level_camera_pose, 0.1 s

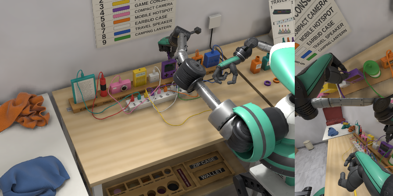R 341 1153 1351, -7 71 -71, -99 1 11, 11, tips 17 29 107, 17 65 108, 6 43 74, -10 40 66, -21 39 60. L 113 1168 1591, -1 100 4, 49 4 -87, 0, tips 15 -38 125, 16 -55 127, 6 -45 63, -10 -43 56, -22 -41 51. Base. Camera 1324, 0 67 74, 100 -1 0
R585788588493571429401501511011t500500500i500500500m500500500r500500500l500500500 L528792648499600504549504413000t500500500i500500500m500500500r500500500l500500500 B500500500

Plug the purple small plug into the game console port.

R585788588493571429401501511010t500499500m499500500l500500499 Lt502484494i503516494l501501501
